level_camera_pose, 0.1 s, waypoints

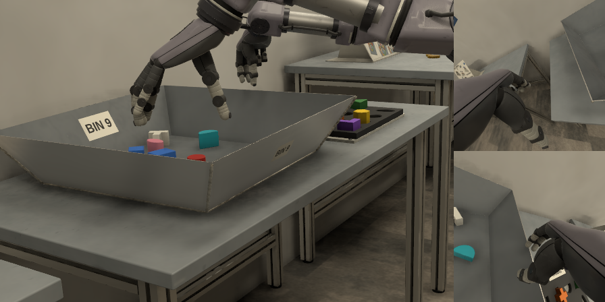R 41 265 1679, 1 100 0, -29 1 96, 48, tips 15 15 125, 23 78 125, 5 79 125, -11 40 66, -27 38 59. L -73 193 937, 0 100 0, 100 0 -9, 96, tips 15 12 123, 26 -105 124, 5 -106 125, -16 -106 122, -40 -102 103. Base. Camera 1149, -1 26 97, 100 6 0
R510566670501600500471501596048t500500500i500500500m500500500r500500500l500500500 L482548484500600500600500491096t500500500i500500500m500500500r500500500l500500500 B500500500

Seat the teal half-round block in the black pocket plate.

R495569664501600500470500595049
